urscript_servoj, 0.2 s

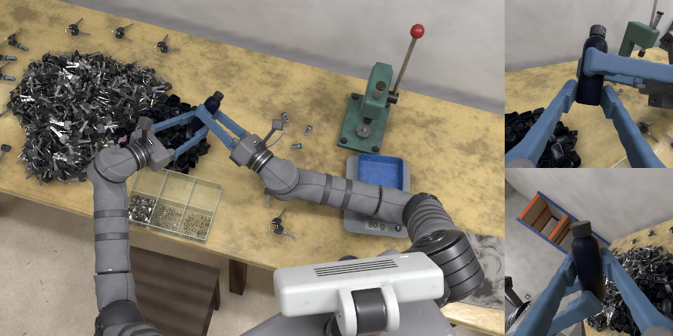R joints 24 30 -49 105 -49 -36 -34, 653 -83 974, 94 32 15, 33 -63 -70, 30. L joints 41 13 -31 74 -108 73 -84, 644 -50 948, 18 -94 -29, -98 -18 -2, 34. Camera -55 242 2303, 36 -24 -90, -50 -87 3
servoj([0.4114, 0.5231, -0.8571, 1.8241, -0.8603, -0.6276, -0.5894]) # right
rq_move(193) # right
servoj([0.7149, 0.2337, -0.5368, 1.2891, -1.8915, 1.2692, -1.4680]) # left
rq_move(185) # left

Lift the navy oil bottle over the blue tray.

servoj([0.4104, 0.5229, -0.8569, 1.8257, -0.8614, -0.6273, -0.5880]) # right
rq_move(255) # right
servoj([0.7153, 0.2326, -0.5366, 1.2866, -1.8908, 1.2693, -1.4686]) # left
rq_move(205) # left
